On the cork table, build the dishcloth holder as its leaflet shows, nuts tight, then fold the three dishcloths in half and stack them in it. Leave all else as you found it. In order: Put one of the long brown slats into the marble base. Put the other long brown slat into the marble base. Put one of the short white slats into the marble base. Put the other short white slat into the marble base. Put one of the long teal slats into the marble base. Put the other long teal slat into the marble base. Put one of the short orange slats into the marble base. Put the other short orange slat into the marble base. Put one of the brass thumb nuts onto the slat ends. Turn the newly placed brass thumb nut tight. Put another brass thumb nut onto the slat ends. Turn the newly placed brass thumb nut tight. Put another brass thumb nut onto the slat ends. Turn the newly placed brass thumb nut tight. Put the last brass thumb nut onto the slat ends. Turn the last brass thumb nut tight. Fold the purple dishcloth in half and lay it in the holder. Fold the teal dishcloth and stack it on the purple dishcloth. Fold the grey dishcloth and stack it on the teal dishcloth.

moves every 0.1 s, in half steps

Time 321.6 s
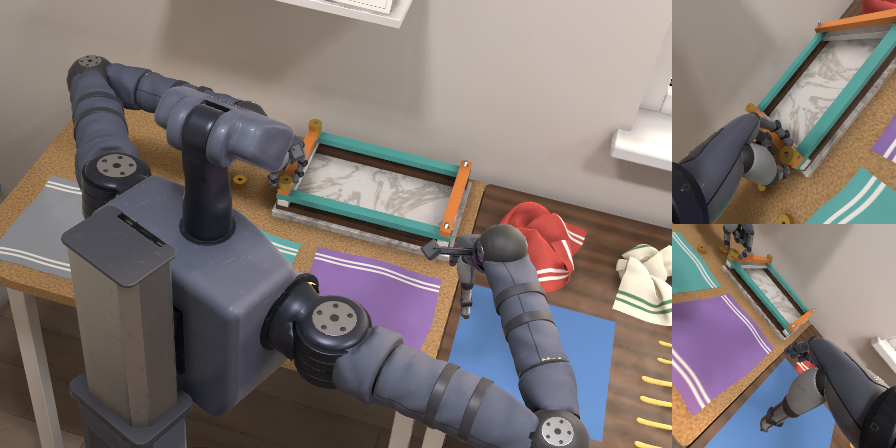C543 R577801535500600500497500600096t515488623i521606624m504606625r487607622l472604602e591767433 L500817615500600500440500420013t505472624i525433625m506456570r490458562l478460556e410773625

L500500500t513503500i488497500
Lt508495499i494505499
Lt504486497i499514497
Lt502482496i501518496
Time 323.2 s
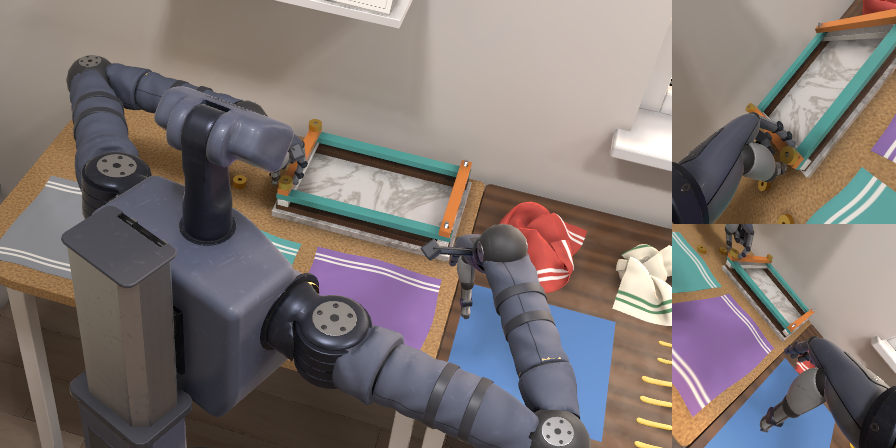C543 R577801535500600500497500600096t515488623i521606624m504606625r487607622l472604602e591767433 L500817615500600500440500420003t499466624i530438625m506456570r490458562l478460556e410773625

Lt501506500i499496499
Lt508508500i493493500
Lt514508500i487493500
Lt514506500i486495500
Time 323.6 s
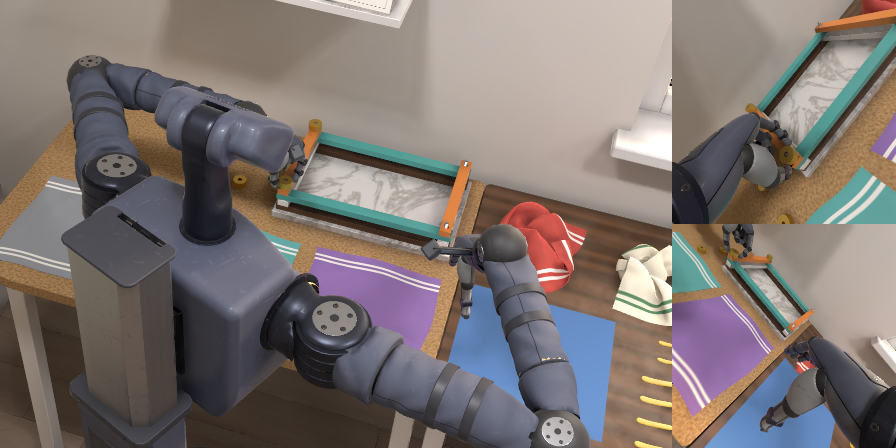C543 R577801535500600500497500600096t515488623i521606624m504606625r487607622l472604602e591767433 L500817615500600500440500420015t509473624i522431625m506456570r490458562l478460556e410773625

Lt509499499i491502499
Lt505490498i497510498
Lt502482496i501517496
Lt499482496i503517496
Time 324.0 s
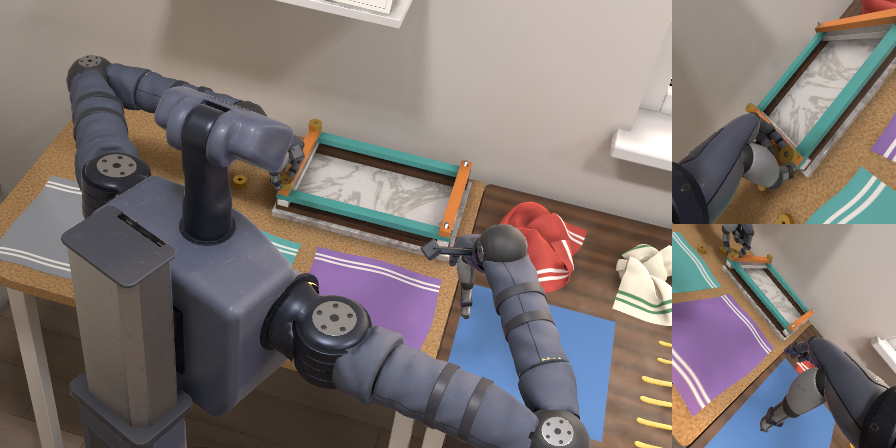C543 R577801535500600500497500600096t515488623i521606624m504606625r487607622l472604602e591767433 L500817615500600500440500420011t514471624i515435624m507456570r490458562l478460556e410773625

Lt498483496
Li504516495
Lt499483496i503517495
Lt500482495i504517494
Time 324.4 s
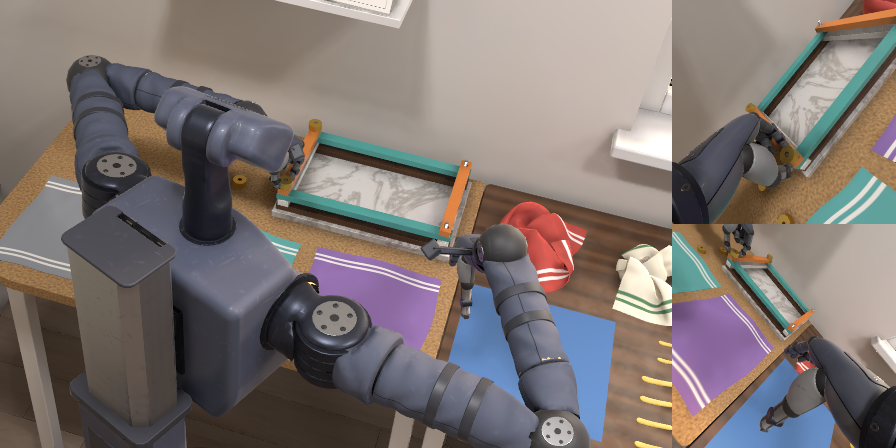C543 R577801535500600500497500600096t515488623i521606624m504606625r487607622l472604602e591767433 L500817615500600500440500420009t509470624i518436625m506456570r490458562l478460556e410773625

Lt500481496
Lt502481496i503518495
Lt503481497
Lt505482497i499518495
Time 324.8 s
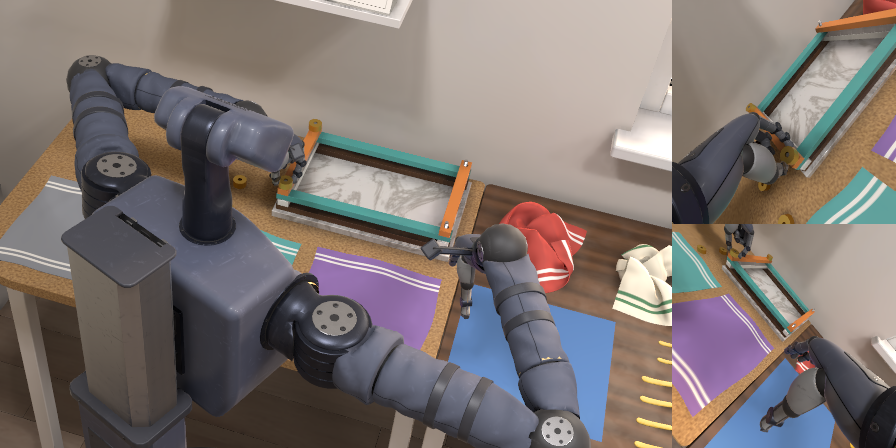C543 R577801535500600500497500600096t515488623i521606624m504606625r487607622l472604602e591767433 L500817615500600500440500420002t502464623i526438625m506456570r490458562l478460556e410773625

Lt498499501i503503500
Lt497502501i504501500
Lt497504500i504499499
Lt499505500i501497499
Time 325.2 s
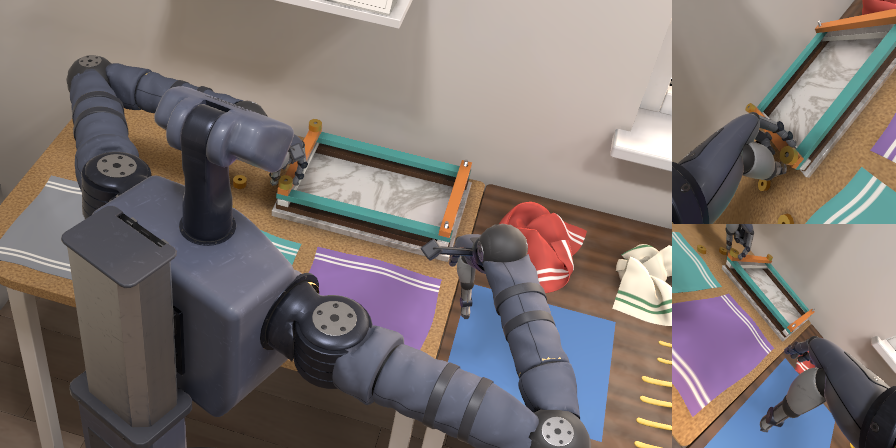C543 R577801535500600500497500600096t515488623i521606624m504606625r487607622l472604602e591767433 L500817615500600500440500420004t498466624i531439625m506456570r490458562l478460556e410773625

Lt505507500i495494500
Lt512508500i489492500
Lt515507500i486494500
Lt512502499i489499499
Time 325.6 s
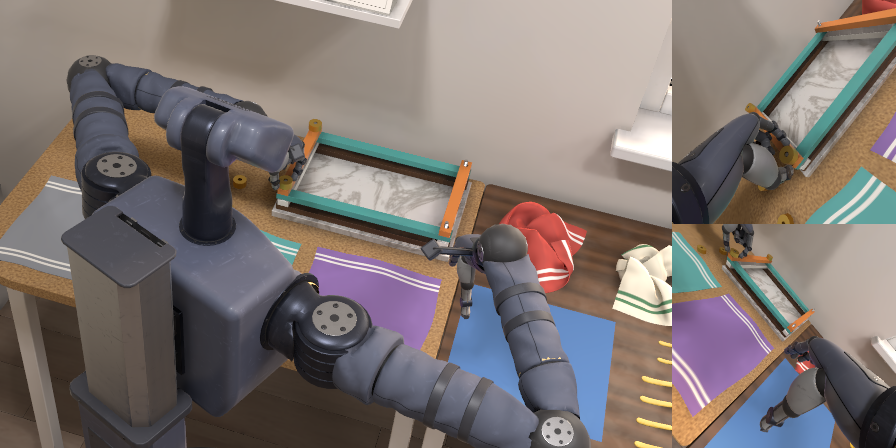C543 R577801535500600500497500600096t515488623i521606624m504606625r487607622l472604602e591767433 L500817615500600500440500420016t511474624i519431625m506456570r490458562l478460556e410773625

Lt507494499i495507499
Lt503485497i500515497
Lt502481496i502518496
Lt498483495
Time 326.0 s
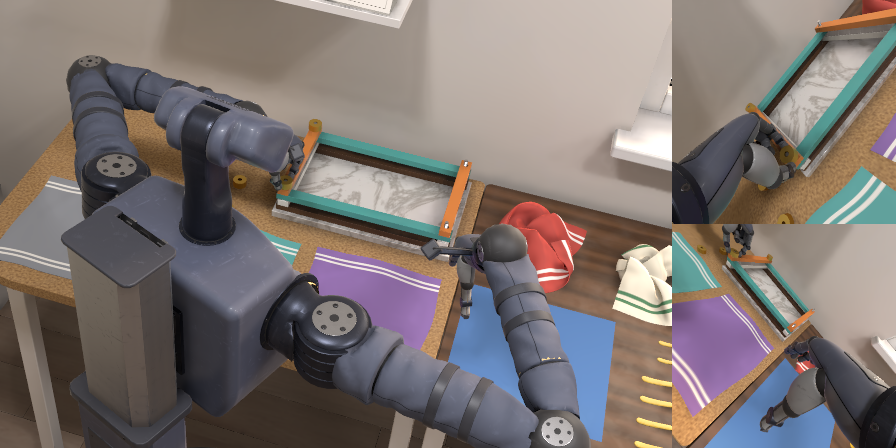C543 R577801535500600500497500600096t515488623i521606624m504606625r487607622l472604602e591767433 L500817615500600500440500420011t515471624i516435625m507456570r490458562l478460556e410773625

Lt498483495i503516495
Lt498482495i504517495
Lt498481495
Lt499480495i503517494
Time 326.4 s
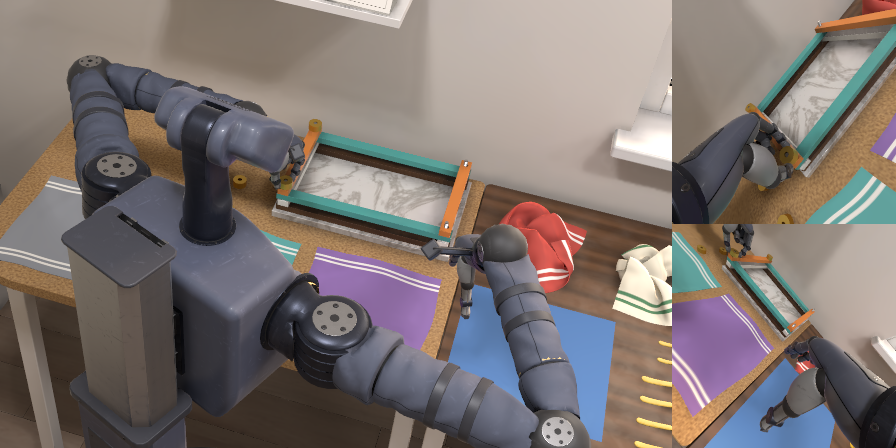C543 R577801535500600500497500600096t515488623i521606624m504606625r487607622l472604602e591767433 L501817615500600500440500420009t509470624i520436625m506456570r490458562l478460556e410773625

Lt500480496i502518494
Lt502479496i502518494
hold
Lt505481496i499518494
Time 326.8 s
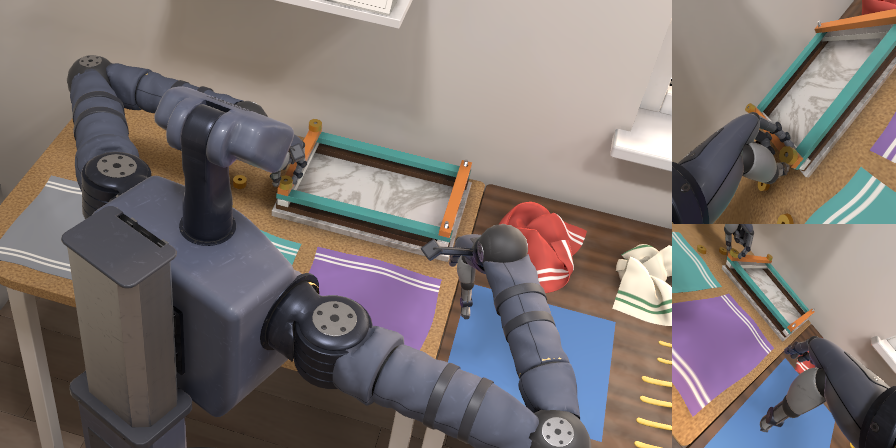C543 R577801535500600500497500600096t515488623i521606624m504606625r487607622l472604602e591767433 L501817615500600500440500420003t503465624i527439625m506456570r490458562l478460556e410773625

Lt497499500i504502500
Lt495502500i505499500
Lt496504500i502497500
Lt501506500i497494500
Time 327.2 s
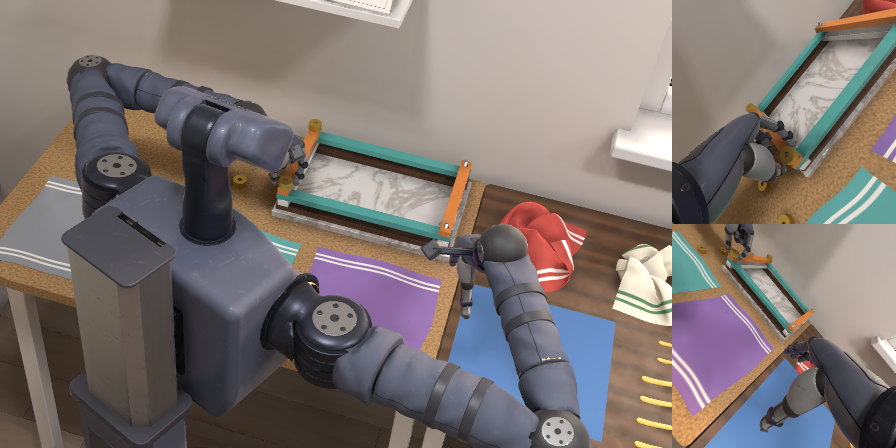C543 R577801535500600500497500600096t515488623i521606624m504606625r487607622l472604602e591767433 L500817615500600500440500420005t498467624i531438625m506456570r490458562l478460556e410773625

Lt509508500i491492500
Lt514508500i486493500
Lt514504500i488497500
Lt509497499i493504499
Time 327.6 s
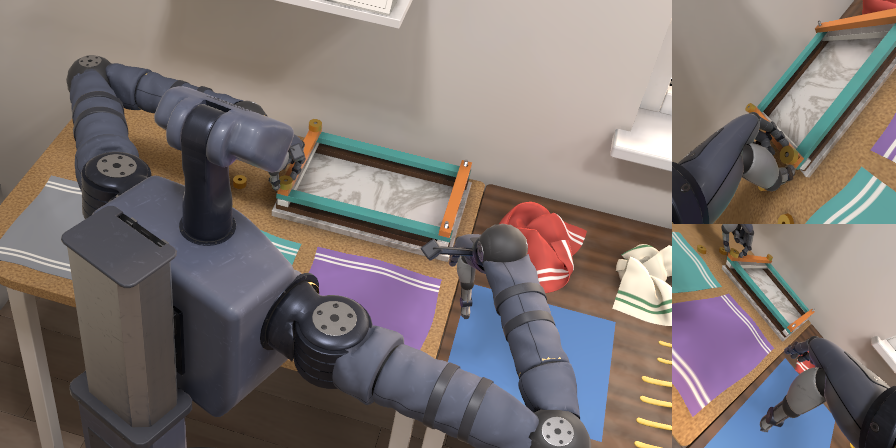C543 R577801535500600500497500600096t515488623i521606624m504606625r487607622l472604602e591767433 L500817615500600500440500420016t513474624i517431625m506456570r490458562l478460556e410773625

Lt504488498i498512498
Lt502482496i501517496
Lt498483496i502516496
Li503516495
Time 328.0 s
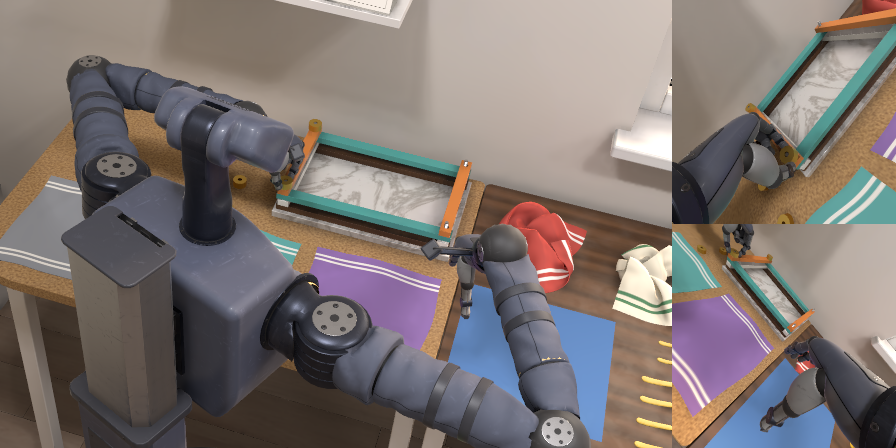C543 R577801535500600500497500600096t515488623i521606624m504606625r487607622l472604602e591767433 L500817615500600500440500420010t514471624i516435625m507456570r490458562l478460556e410773625

L500502500t498483495
Lt498482495i504517494
Lt499481495
Lt499481496i504517495
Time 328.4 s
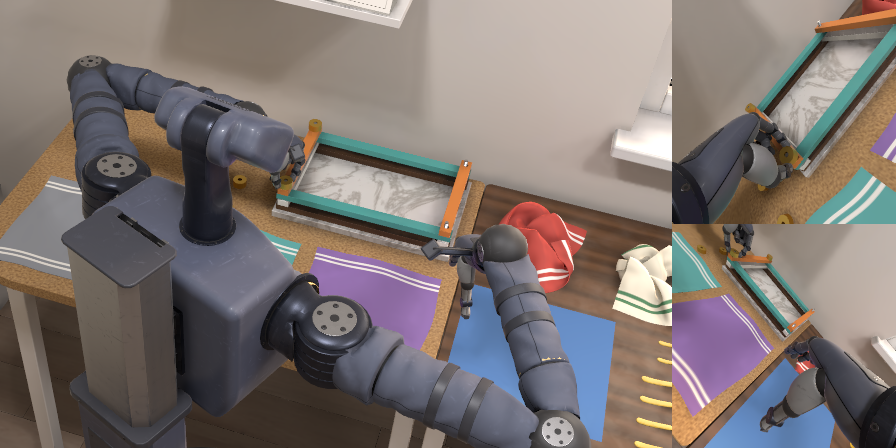C543 R577801535500600500497500600096t515488623i521606624m504606625r487607622l472604602e591767433 L501817615500600500440500420008t509469624i520436625m506456570r490458562l478460556e410773625

Lt500480496i502518495
Li501518495
Lt504481496i499518494
Lt497498500i503503499
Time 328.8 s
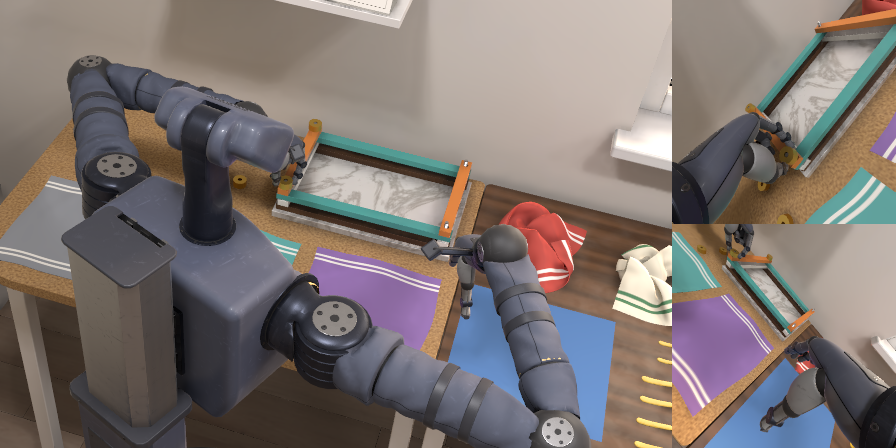C543 R577801535500600500497500600096t515488623i521606624m504606625r487607622l472604602e591767433 L501817615500600500440500420002t502464624i528440625m506456570r490458562l478460556e410773625

Lt496501500i504500499
Lt495503500i503498500
Lt499505500i500496500
Lt506508500i494493500
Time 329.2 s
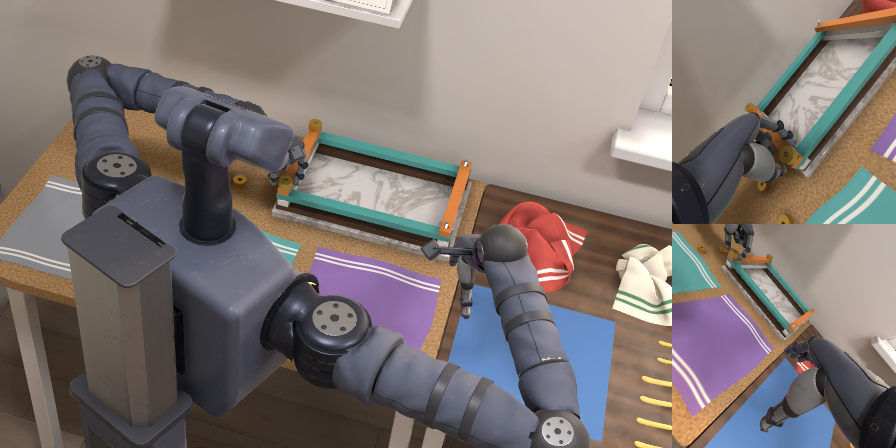C543 R577801535500600500497500600096t515488623i521606624m504606625r487607622l472604602e591767433 L500817615500600500440500420007t499468624i530437625m506456570r490458562l478460556e410773625

Lt513508500i488492500
Lt515506500i486494500
Lt511500500i490500500
Lt506491498i495510498
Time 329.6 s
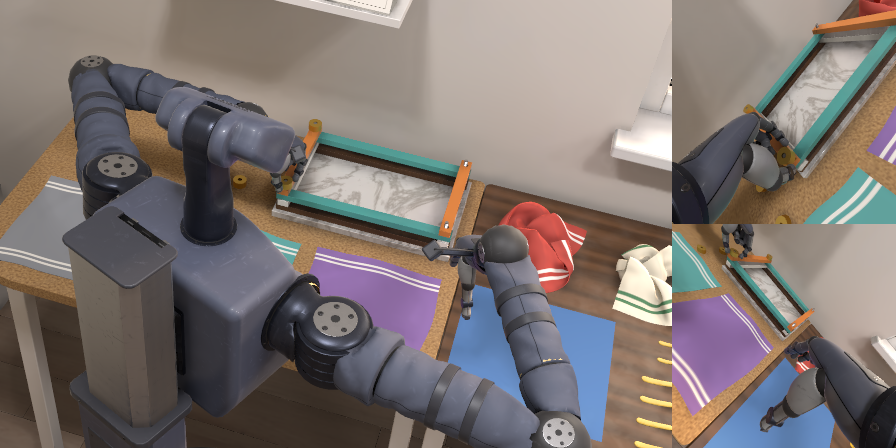C543 R577801535500600500497500600096t515488623i521606624m504606625r487607622l472604602e591767433 L502817614500600500439500421016t514474624i518430625m506456570r490458562l478460556e410773625

Lt503484496i499518496
Lt502482496i500520495
Lt498483496i501520495
Lt497483496i501520494
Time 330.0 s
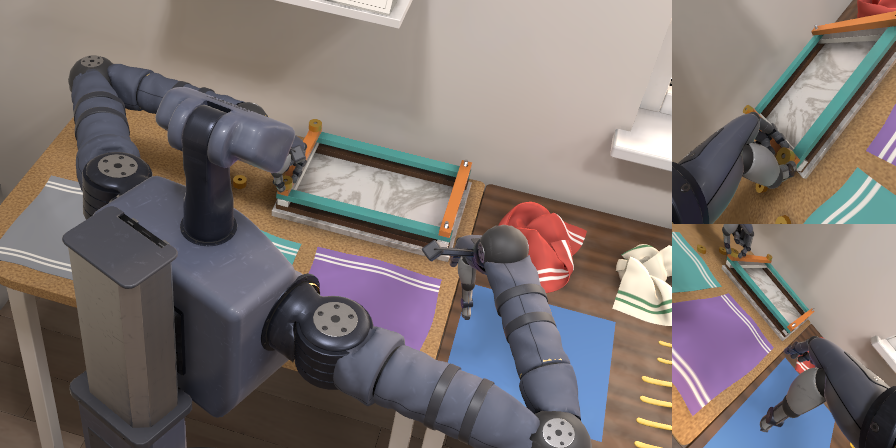C543 R577801535500600500497500600096t515488623i521606624m504606625r487607622l472604602e591767433 L501817614500600500439500421010t516470624i517435625m506456570r490458562l478460556e410773625

Lt496483495i502517494
Lt496482495i503517494
Lt495481495i503518494
Lt495480495i502518494
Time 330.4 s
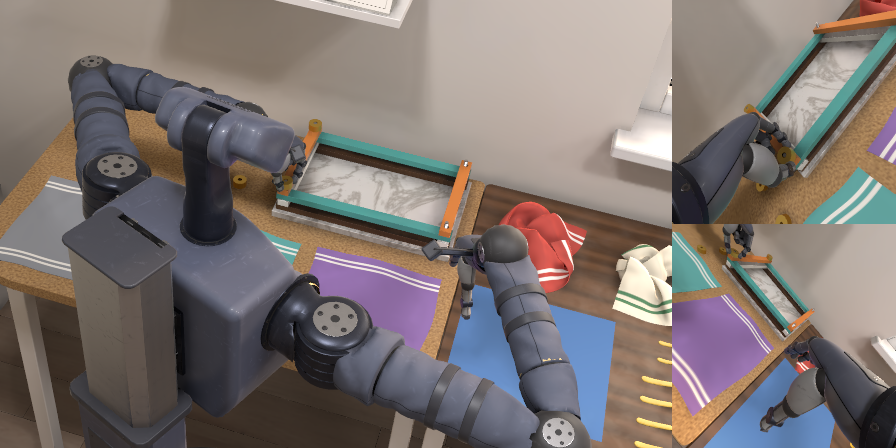C543 R577801535500600500497500600096t515488623i521606624m504606625r487607622l472604602e591767433 L501817614500600500440500420009t513470625i522436625m506456570r490458562l478460556e410773625

Lt496479496
Li499518495
Lt500479496i498518495
Lt492497499i505502500
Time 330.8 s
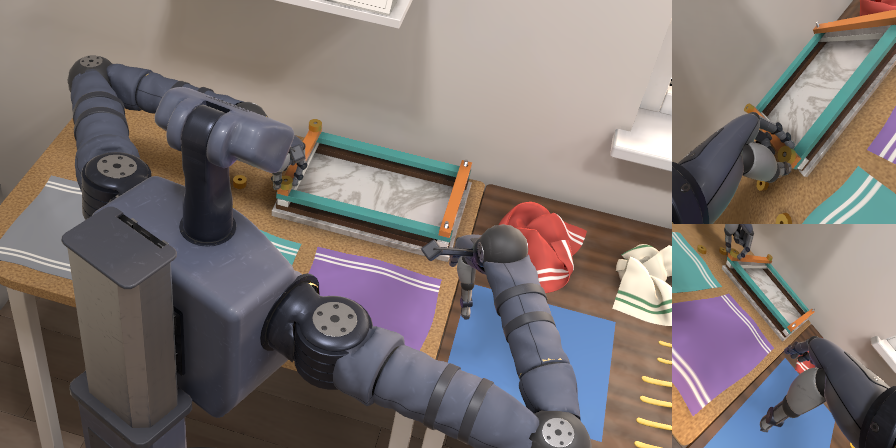C543 R577801535500600500497500600096t515488623i521606624m504606625r487607622l472604602e591767433 L501817614500600500440500420004t505467625i528440625m506456570r490458562l478460556e410773625

Lt491499498i505499499
L497500508t494502499i502497500
Lt502506500i497494500
Lt510508500i490492500
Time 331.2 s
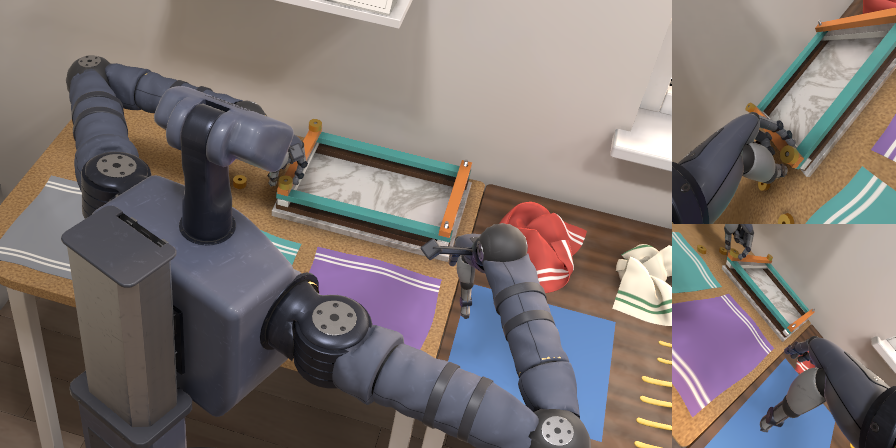C543 R577801535500600500496500600096t515488623i521606624m504606625r487607622l472604602e591767433 L500817615500600500440500420009t500469624i529436625m506456570r490458562l478460556e410773625

Lt515507500i486493500
Lt513503499i488497499
Lt508495499i494506499
Lt504486497i499514497
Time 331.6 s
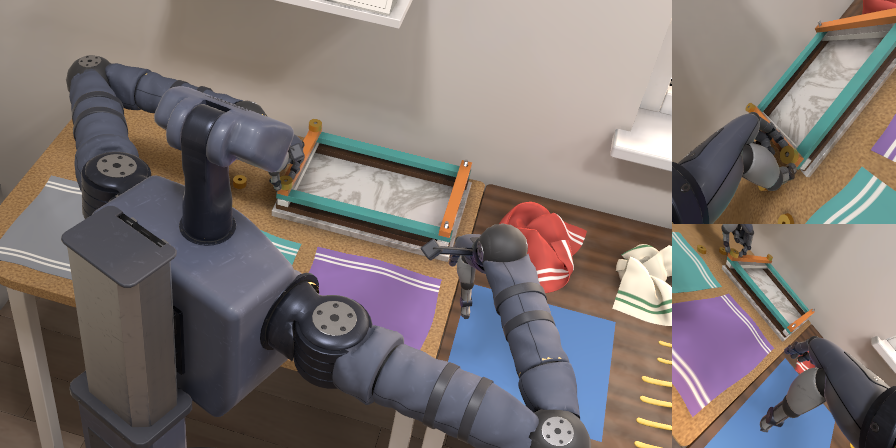C543 R577801535500600500497500600096t515488623i521606624m504606625r487607622l472604602e591767433 L500817615500600500440500420013t515472624i516434624m506456570r490458562l478460556e410773625

Lt502482496i502518496
Lt498483496i502516496
Li503516495
Lt497483495
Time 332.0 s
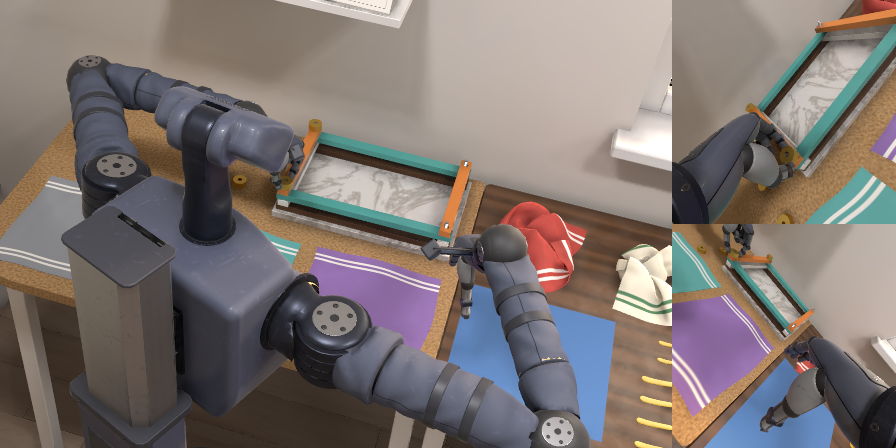C543 R577801535500600500497500600096t515488623i521606624m504606625r487607622l472604602e591767433 L500817615500600500440500420010t512471624i517435625m506456570r490458562l478460556e410773625

Lt498482495i504517494
Lt499481495
Lt500480496i504517495
Lt501480496i502518495
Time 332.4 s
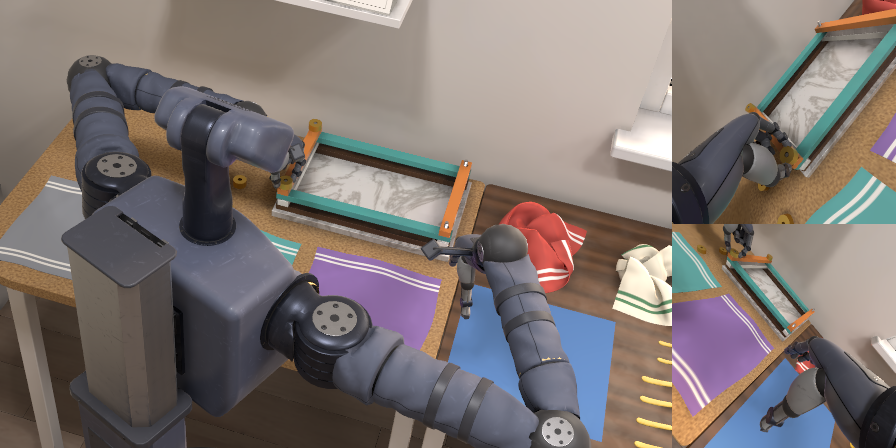C543 R577801535500600500497500600096t515488623i521606624m504606625r487607622l472604602e591767433 L500817615500600500440500420006t506468624i524437625m506456570r490458562l478460556e410773625

hold
Lt504481496i497518494
Lt497499500i503502499
Lt495502500i504499499
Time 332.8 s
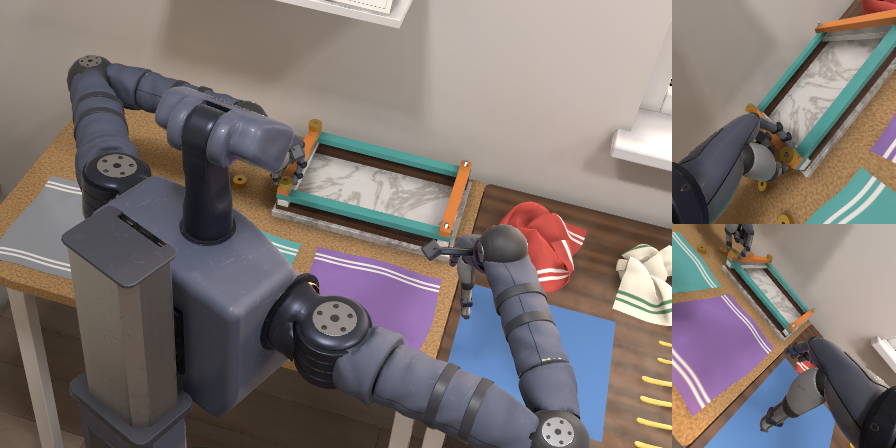C543 R577801535500600500497500600096t515488623i521606624m504606625r487607622l472604602e591767433 L501817615500600500440500420002t501465624i529439625m506456570r490458562l478460556e410773625

Lt496503500i504498500
Lt500505500i499496500
Lt508508500i493493500
Lt514508500i487493500
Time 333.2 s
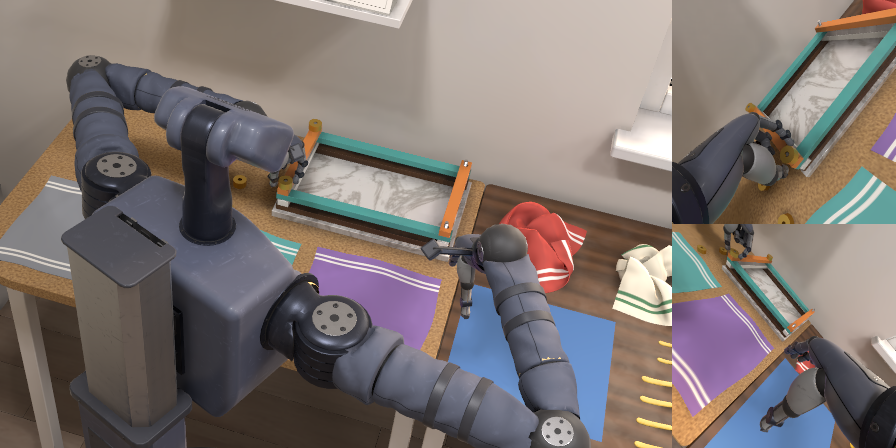C543 R577801535500600500497500600096t515488623i521606624m504606625r487607622l472604602e591767433 L500817615500600500440500420011t503471624i527434625m506456570r490458562l478460556e410773625

Lt514506500i486495500
Lt509499499i491502499
Lt505489498i497511498
Lt502482496i501517496
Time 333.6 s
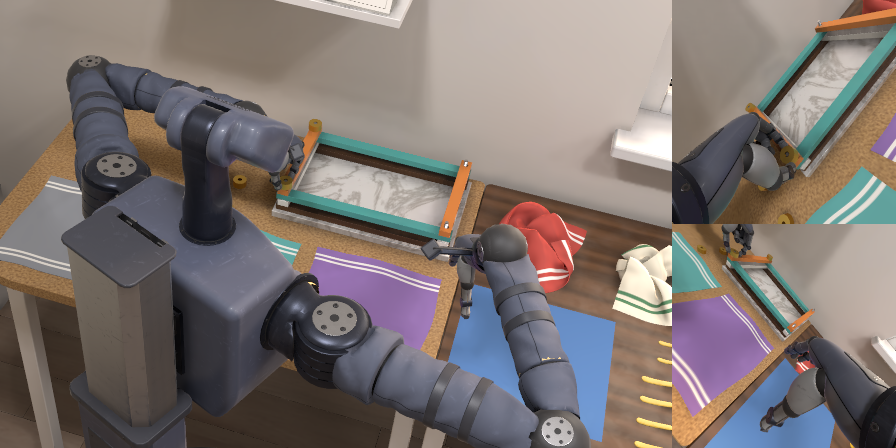C543 R577801535500600500497500600096t515488623i521606624m504606625r487607622l472604602e591767433 L500817615500600500440500420011t515471623i515434624m507456570r490458562l478460556e410773625

Lt498483496i502517496
Li503516496
Lt498484495i504516495
Lt498483496i504517495
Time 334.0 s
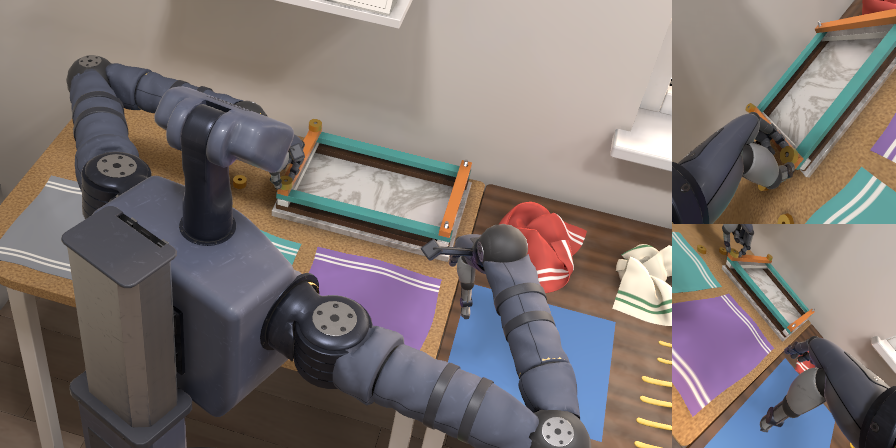C543 R577801535500600500497500600096t515488623i521606624m504606625r487607622l472604602e591767433 L500817615500600500440500420010t512470624i517435625m507456570r490458562l478460556e410773625

Lt499482495i504517494
Lt499481496
Lt500480496i502518494
Li501518494
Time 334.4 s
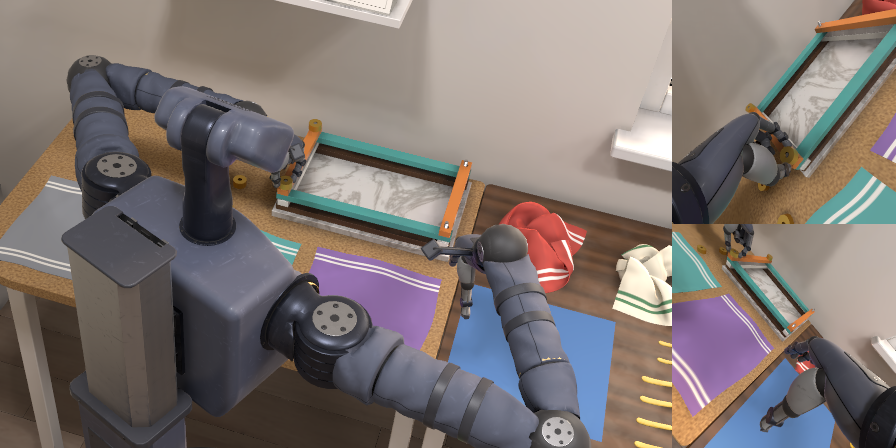C543 R577801535500600500497500600096t515488623i521606624m504606625r487607622l472604602e591767433 L500817615500600500440500420006t506467624i524437625m506456570r490458562l478460556e410773625

Lt503480496
Lt496497500i503504500
Lt495500500i503501500
Lt495503500i504499500
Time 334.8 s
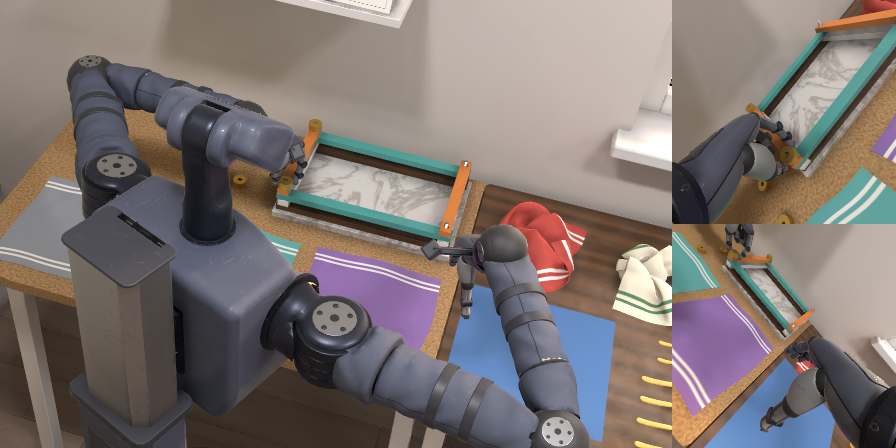C543 R577801535500600500497500600096t515488623i521606624m504606625r487607622l472604602e591767433 L500817615500600500440500420003t500465624i530438625m506456570r490458562l478460556e410773625

Lt498504500i501498500
Lt505507500i496494500
Lt512508500i489493500
Lt515507500i486494500
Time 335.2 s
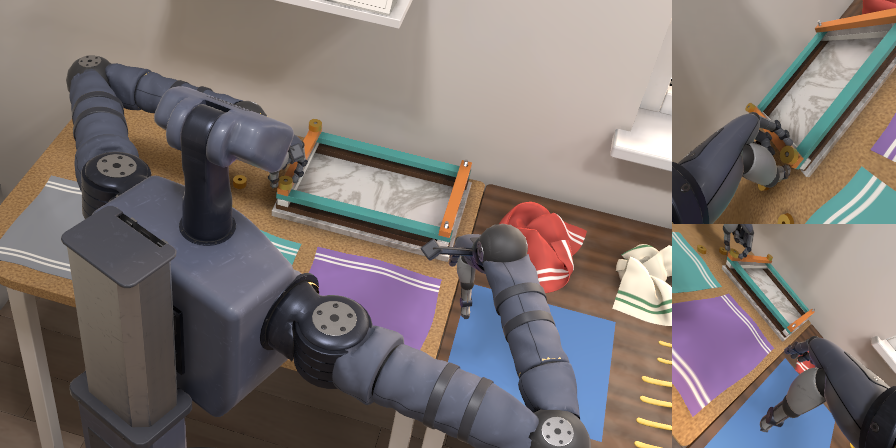C543 R577801535500600500497500600096t515488623i521606624m504606625r487607622l472604602e591767433 L500817615500600500440500420013t507472624i524432625m506456570r490458562l478460556e410773625

Lt511502499i489499499
Lt507493498i495507498
Lt503485497i500515497
Lt502482496i502517496
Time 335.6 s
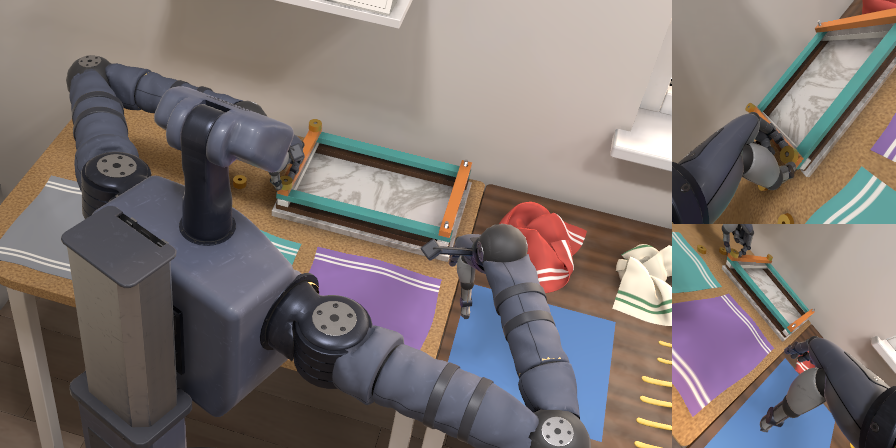C543 R577801535500600500497500600096t515488623i521606624m504606625r487607622l472604602e591767433 L500817615500600500440500420011t515471623i516435624m507456570r490458562l478460556e410773625

Lt498484496i502516496
Lt498484496i503516495
Lt497483496
Lt498482495i504517494
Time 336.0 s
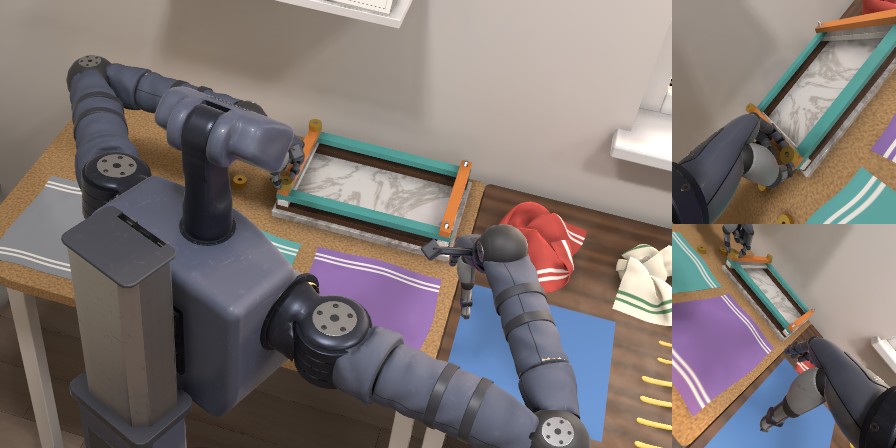C543 R577801535500600500497500600096t515488623i521606624m504606625r487607622l472604602e591767433 L500817615500600500440500420010t512470624i518435625m506456570r490458562l478460556e410773625

Lt498482495
Lt499481495i503518494
Lt500481496
Lt501480496i501518495
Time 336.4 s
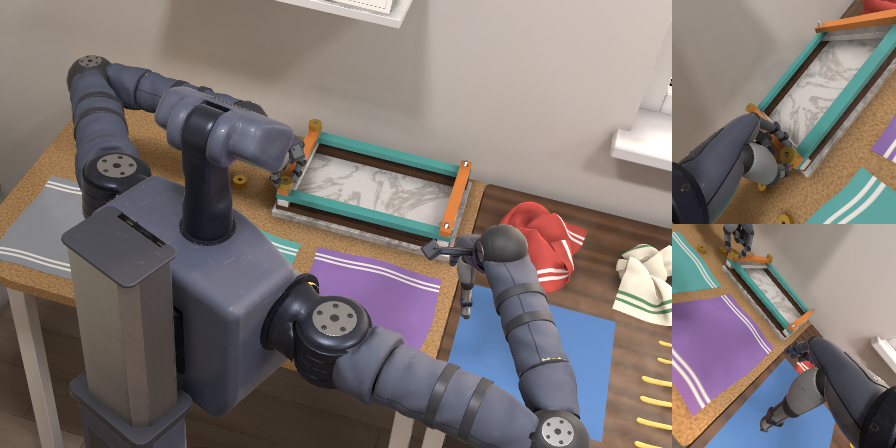C543 R577801535500600500497500600096t515488623i521606624m504606625r487607622l472604602e591767433 L500817615500600500440500420006t507468624i524437625m506456570r490458562l478460556e410773625

hold
Lt495499500i503502500
L500502500t494502500i504499500
Lt496503500i503498500
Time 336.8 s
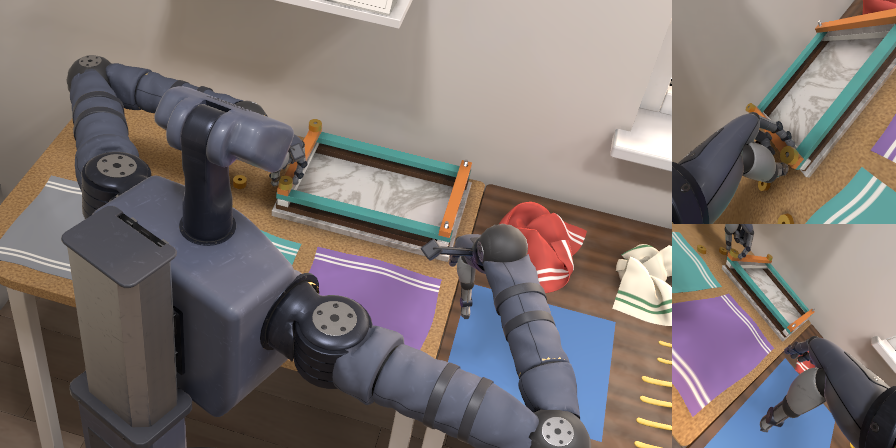C543 R577801535500600500497500600096t515488623i521606624m504606625r487607622l472604602e591767433 L500817615500600500440500420005t500467624i529437625m506456570r490458562l478460556e410773625

Lt501506500i498496500
Lt508507500i491494500
Lt513507500i487494500
Lt513503499i489497499
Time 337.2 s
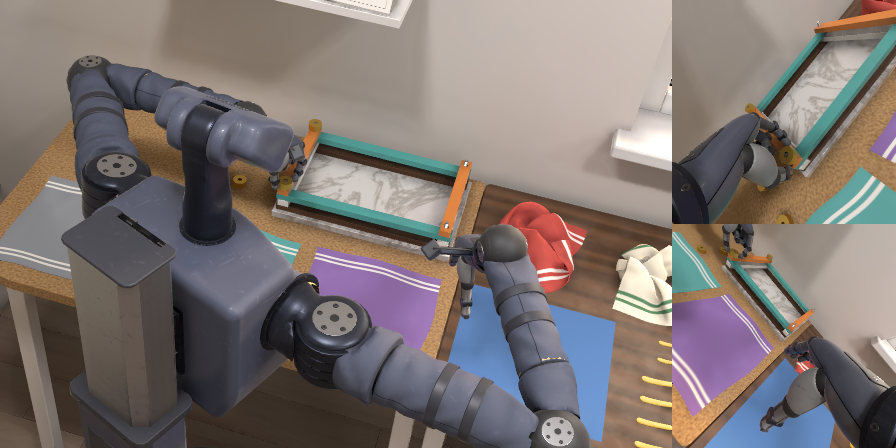C543 R577801535500600500497500600096t515488623i521606624m504606625r487607622l472604602e591767433 L501817615500600500440500420016t510474624i520431625m506456570r490458562l478460556e410773625

Lt508497499i493504499
Lt504488497i498512497
Lt502482496i501518496
Lt498483496i502517496
hold
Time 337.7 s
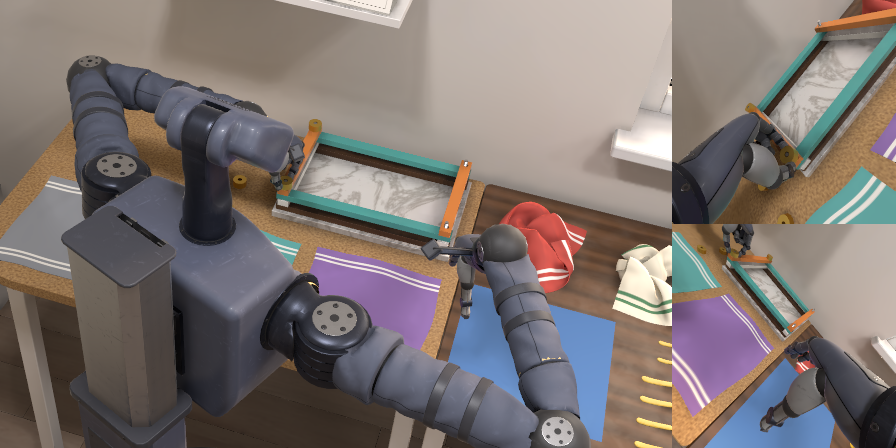C543 R577801535500600500497500600096t515488623i521606624m504606625r487607622l472604602e591767433 L500817615500600500440500420010t514471624i515435625m507456570r490458562l478460556e410773625

Li503516495
hold
Lt498483495i503516494
Li504516494
hold
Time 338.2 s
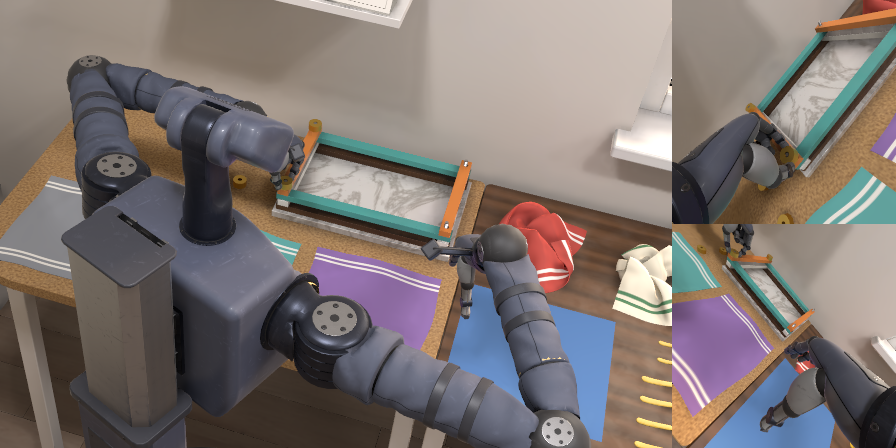C543 R577801535500600500497500600096t515488623i521606624m504606625r487607622l472604602e591767433 L500817615500600500440500420010t513470624i518435625m507456570r490458562l478460556e410773625

Lt498482495
hold
Lt497500500i501500500
Lt497503500i502497500
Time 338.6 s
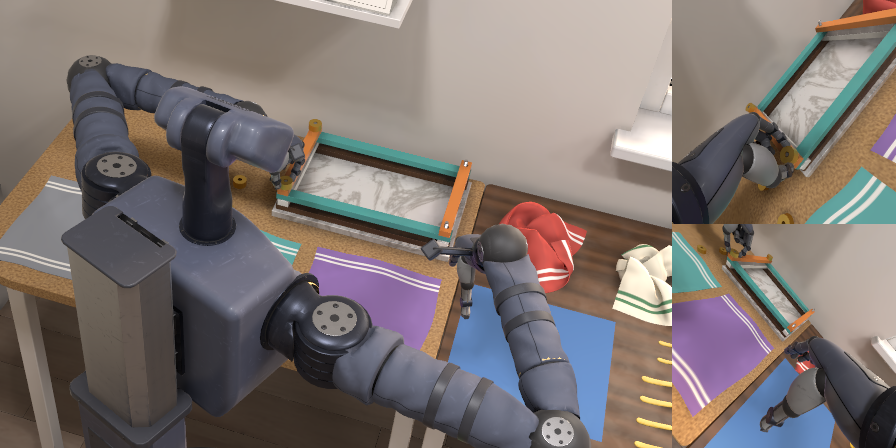C543 R577801535500600500497500600096t515488623i521606624m504606625r487607622l472604602e591767433 L500817615500600500440500420010t511471624i520435625m506456570r490458562l478460556e410773625

Lt497504500i502496500
Lt499503500i500497500
Lt502503500i497497500
Lt505502500i495498500
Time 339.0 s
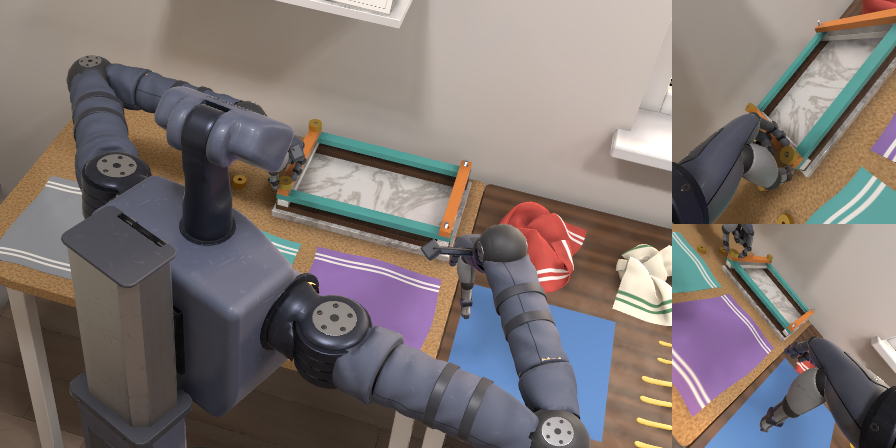C543 R577801535500600500497500600096t515488623i521606624m504606625r487607622l472604602e591767433 L500817615500600500440500420016t510474624i520431625m506456570r490458562l478460556e410773625

Lt506501500i494499500
Lt505497499i497503499
Lt503490498i499510498
Lt502483496i502517496
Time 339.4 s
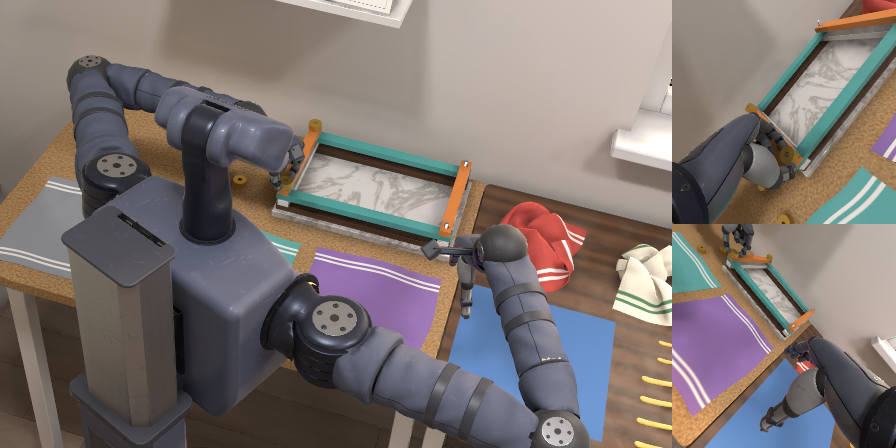C543 R577801535500600500497500600096t515488623i521606624m504606625r487607622l472604602e591767433 L500817615500600500440500420012t515472623i515434624m507456570r490458562l478460556e410773625

Lt501482496i502517496
Lt498484496i503517496
hold
hold
hold
Lt498484496
Lt498483495
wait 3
Lt499502500i501498500
Lt499505500i502495500
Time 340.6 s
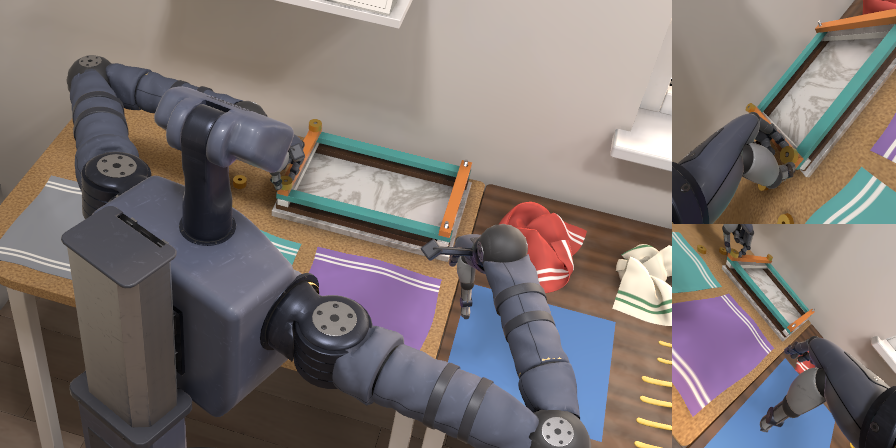C543 R577801535500600500497500600096t515488623i521606624m504606625r487607622l472604602e591767433 L500817615500600500440500420012t513472624i517434625m507456570r490458562l478460556e410773625

Li501496500
Lt500503500
Lt502501500i498498500
Li497499500
Lt502499500i497500500
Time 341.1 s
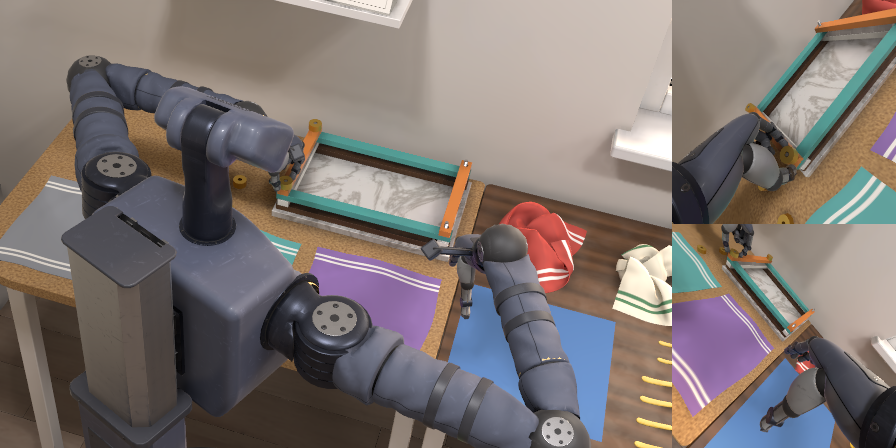C543 R577801535500600500497500600096t515488623i521606624m504606625r487607622l472604602e591767433 L500817615500600500440500420017t514475624i516431625m506456570r490458562l478460556e410773625

Lt501493499i499506499
Lt501486497i501514497
Lt502481496i503518496
Lt498483495i503517495
